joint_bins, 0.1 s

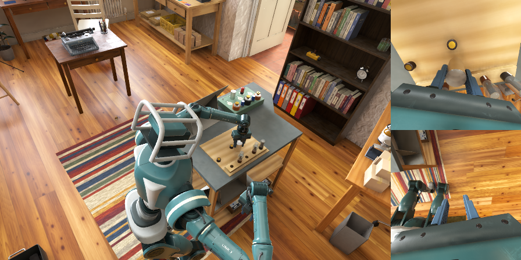R joints 89 73 -73 133 -78 102 -138, 317 -271 214, -1 0 -100, 33 -94 -1, 34. L joints 83 27 -90 62 -94 85 -68, 590 199 81, 0 0 -100, 97 -23 0, 41. Torso joints 356. Base. Camera -180 -645 1282, 34 63 -70, 90 -42 5

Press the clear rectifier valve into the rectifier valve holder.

128 128 128 128 128 128 128 80 134 135 130 142 130 135 134 84 128 128 128 128
